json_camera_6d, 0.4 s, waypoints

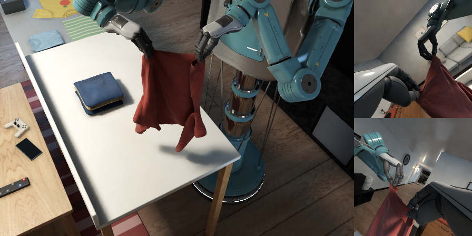R -86 -194 1038, 50 63 60, 58 28 -77, 0, tips 13 44 122, 22 52 124, 4 55 124. L 73 -179 1031, -35 78 52, 69 -15 70, 0, tips 15 -44 122, 22 -55 125, 5 -54 125. Base. Camera 1171, 3 -65 -76
{"right": {"position": [-0.086, -0.194, 1.038], "rotation": [0.648, -0.728, 0.226, 0.578, 0.276, -0.768], "gripper": 0.000, "thumb": [0.013, 0.044, 0.122], "index": [0.022, 0.052, 0.124], "middle": [0.004, 0.055, 0.124]}, "left": {"position": [0.073, -0.179, 1.031], "rotation": [-0.628, -0.608, 0.487, 0.694, -0.153, 0.704], "gripper": 0.000, "thumb": [0.015, -0.044, 0.122], "index": [0.022, -0.055, 0.125], "middle": [0.005, -0.054, 0.125]}, "base": [0.000, 0.000, 0.000]}

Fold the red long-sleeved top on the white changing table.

{"right": {"position": [-0.086, -0.194, 1.038], "rotation": [0.648, -0.727, 0.227, 0.578, 0.276, -0.768], "gripper": 0.000, "thumb": [0.020, 0.075, 0.104], "index": [0.020, 0.030, 0.112], "middle": [0.005, 0.043, 0.118]}, "left": {"position": [0.074, -0.179, 1.031], "rotation": [-0.628, -0.607, 0.487, 0.693, -0.153, 0.704], "gripper": 0.000, "thumb": [0.020, -0.075, 0.104], "index": [0.019, -0.030, 0.112], "middle": [0.005, -0.042, 0.118]}, "base": [-0.013, -0.016, 0.234]}
